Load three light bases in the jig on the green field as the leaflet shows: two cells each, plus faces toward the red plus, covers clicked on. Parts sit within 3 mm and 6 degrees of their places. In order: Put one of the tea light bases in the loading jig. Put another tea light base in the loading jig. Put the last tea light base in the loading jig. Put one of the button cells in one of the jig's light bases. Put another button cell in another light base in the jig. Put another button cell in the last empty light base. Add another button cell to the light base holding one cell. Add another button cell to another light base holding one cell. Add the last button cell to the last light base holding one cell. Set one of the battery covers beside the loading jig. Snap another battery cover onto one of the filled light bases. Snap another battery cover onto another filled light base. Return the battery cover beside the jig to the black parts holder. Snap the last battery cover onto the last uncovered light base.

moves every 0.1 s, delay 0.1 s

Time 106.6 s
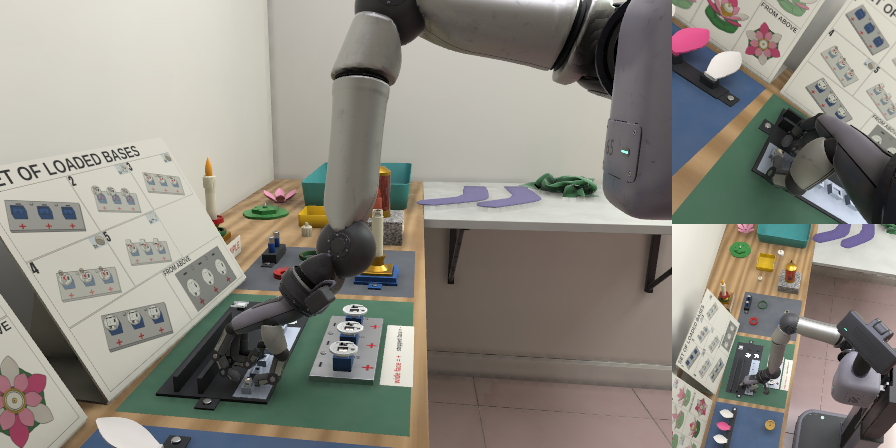C514 R474585391487596474403494525008t514525591i515554592m506536562r492534555e518477422

Ri500495500
Rt500497500i500495500
Ri501495500
Ri501495500
Rt500499499i500498499
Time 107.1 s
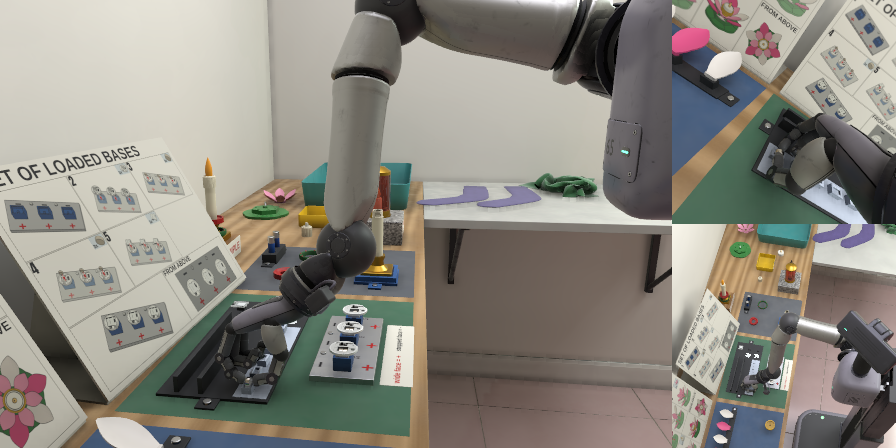C514 R474585391487596474403494525003t514526591i516546592m506536562r492534555e518477422

Rt500504499i500498498m500500499r500500499
Rt500503500i500497500m499500500r500500501
Rt500504500
Ri500501500r500500501
Rt501502499i501499498r500500499
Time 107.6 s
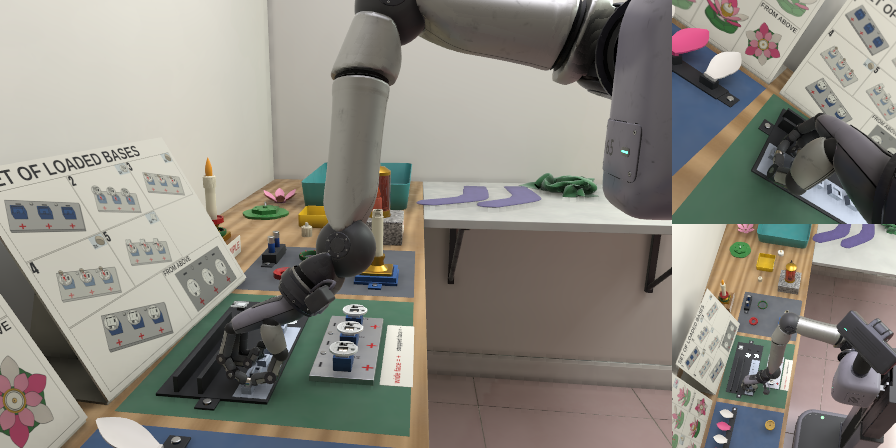C514 R474585391487596474403494525000t514528590i516544592m505536562r492534556e518477422

Rt501503498i501496497m500500498r500500497
hold
Rt500503499m501500497r500500498
Rm501500497r500500498
Rr500500498
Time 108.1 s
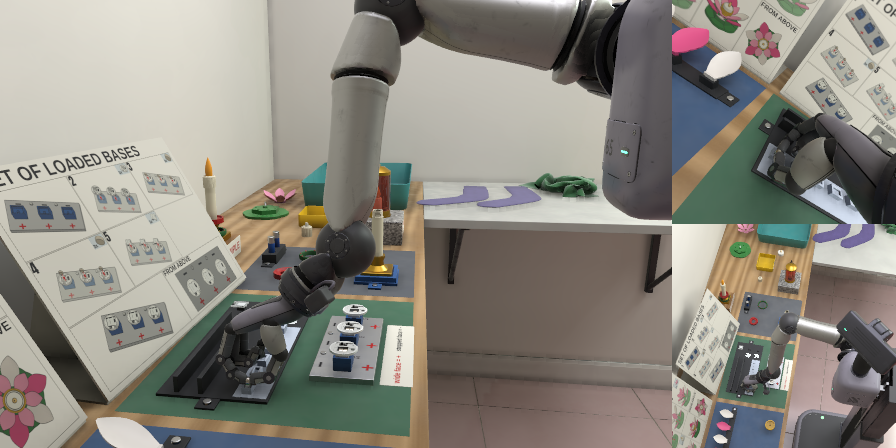C514 R474585391487596474403494525000t515529590i516544591m505536560r492534553e518477422

Rm500500497r500500498
Rr500500498
hold
Ri501495497m500500498r500501498
R501496500
R501493500
R501488499m500501499r500501499
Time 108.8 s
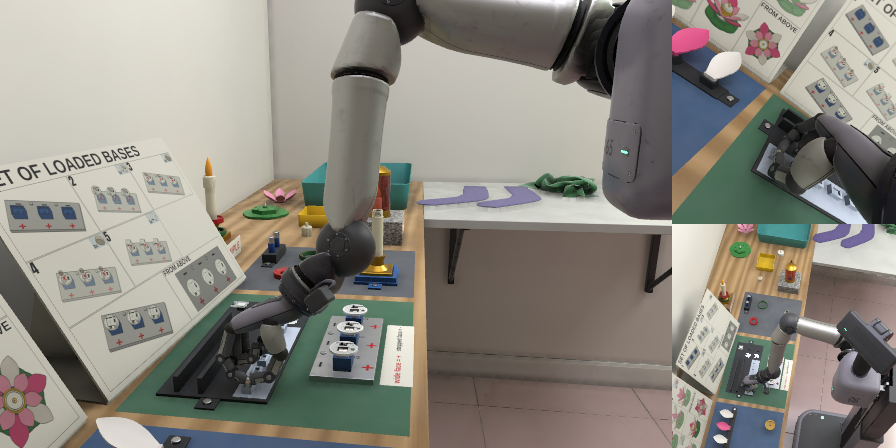C514 R474585391487596474403494524000t515529590i516544591m506536555r492535549e518477422

R502484500
R504482504500499501500
R509483511500499502500
R517487522501500504500
R525491533501500505500
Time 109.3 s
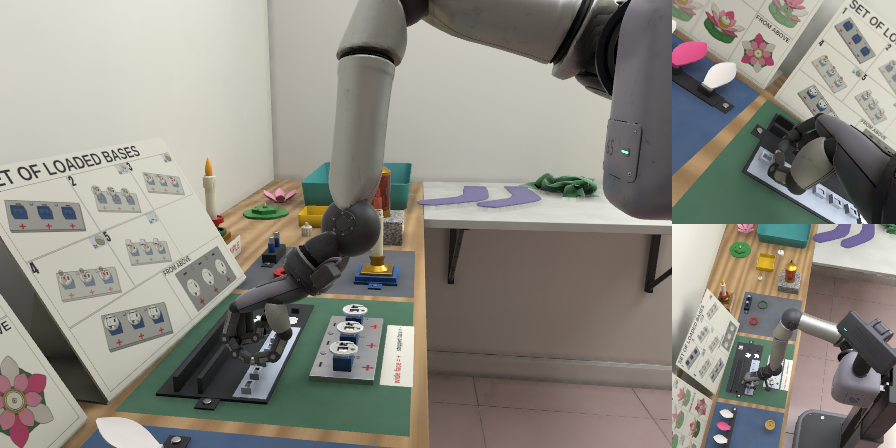C514 R475578393486596474403493524000t514529590i517543591m506537554r492536548e520471424

R532494542501500506500
R536496547501499506500
R538496550501500507500
R539497551501500507500
R540497550501500507500
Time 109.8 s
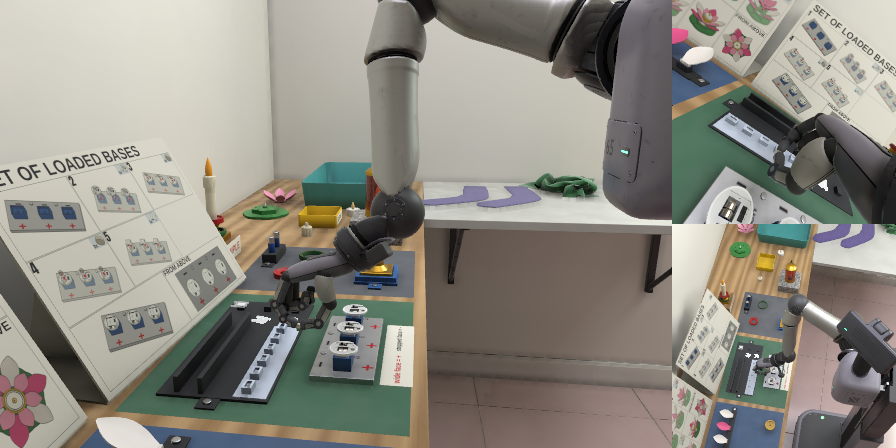C514 R488576412478594476404483524000t514529590i517543591m506537554r492536548e526469440

R539497549501499507500
R535498543501500506500
R529500536501500505500
R521502525501500504500
R513503515
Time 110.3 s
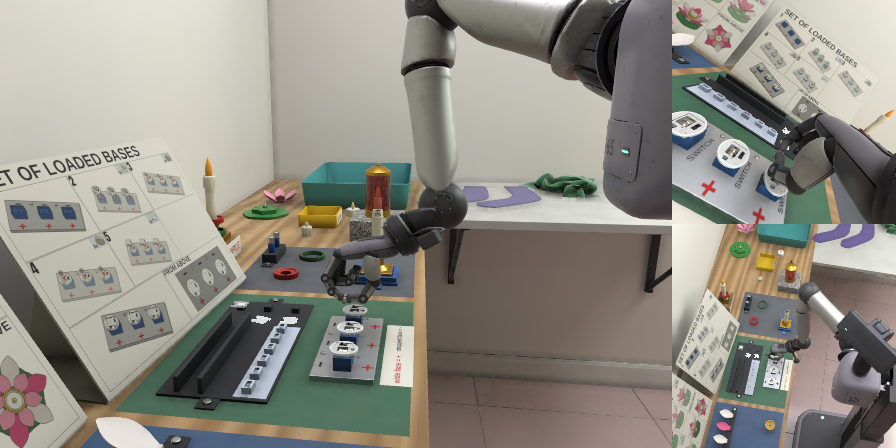C514 R503575432469592477406474523000t514529590i517543591m506537554r492536548e537471457

R506503507
R502503502
hold
hold
hold
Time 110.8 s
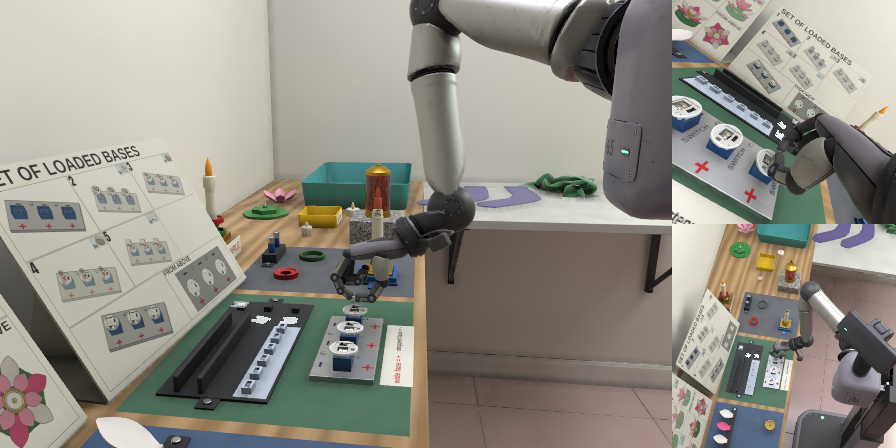C514 R505577435468592477406473523000t514529590i517543591m506537554r492536548e539473460

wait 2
R499500499
R499501498
R498502497
R498503496
R498503496
R499503497
R500503498
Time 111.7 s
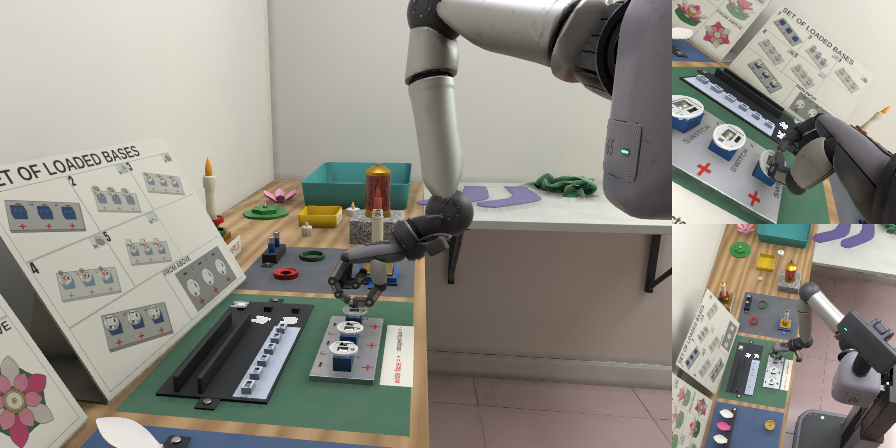C514 R504578434468592477406473523000t514529590i517543591m506537554r492536548e538474460

R500503499
R500502499499500500500
R501501499499501499500
hold
R502500499500500498500
